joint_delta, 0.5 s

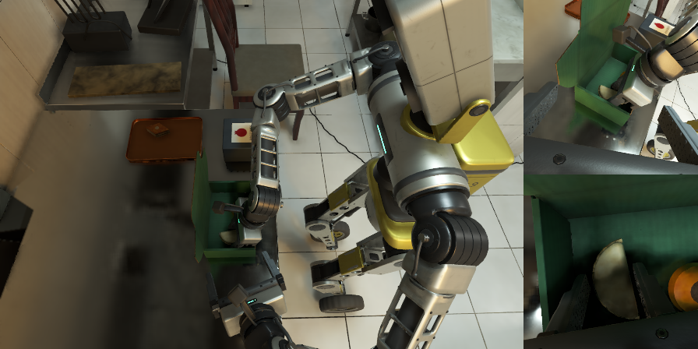R joints 69 0 -88 88 -133 88 81, 440 96 28, 38 4 -92, 12 -99 0, 48. L joints 19 43 9 113 -82 91 -40, 420 227 199, 28 -81 -52, -94 -33 0, 110. Torso joints 421. Base. Camera 390 385 846, -3 -51 -86, -100 4 2

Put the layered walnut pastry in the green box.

R564586564629558554464500 L501500499500500500501500 B500500500
